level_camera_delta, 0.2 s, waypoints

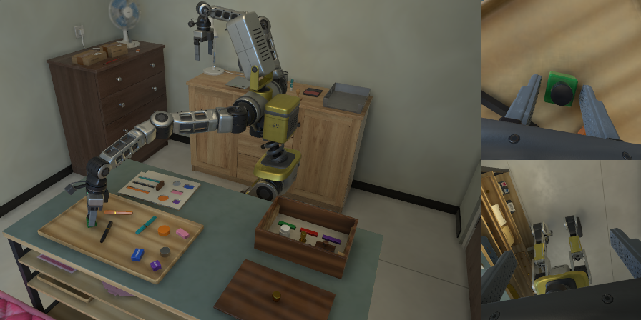R -158 501 1824, 0 100 0, 44 0 90, 110. L -499 882 1041, -24 97 -10, -38 0 92, 46. Base. Camera 1747, 2 51 86, 100 -4 0

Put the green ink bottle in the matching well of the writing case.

R500500500 L500500500500501500500
